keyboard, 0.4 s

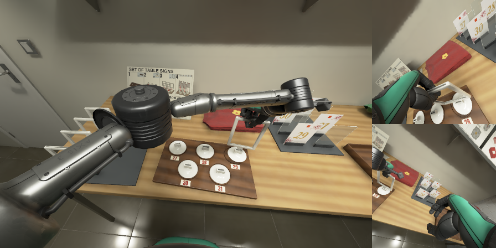R 487 112 104, 0 100 1, 28 -1 96, 22, tips 15 28 124, 24 65 125, 6 65 125, -10 40 66, -21 39 59. L 244 352 369, -10 99 2, -2 2 -100, 0, tips 15 -47 121, 24 -48 125, 6 -47 123, -10 -43 56, -22 -42 50. Base. Head 4 41. Camera 566, 0 68 73, 100 0 0

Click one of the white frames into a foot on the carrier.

L> f8 s1
